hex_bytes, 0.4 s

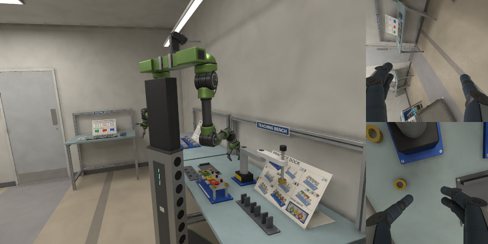R 400 576 1510, -3 100 -1, -99 -3 -11, 54, tips 0 -36 145, 12 35 147, -12 35 146. L -445 350 1825, -56 58 59, 39 82 -42, 126, tips 0 75 145, 12 -74 147, -12 -74 147. Base. Camera 1522, -1 16 99, 100 6 0

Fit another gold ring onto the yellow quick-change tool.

7F348A9B17E38068F391D800800800800800800800800800805801803800800800000800800800800800800800800800800800800
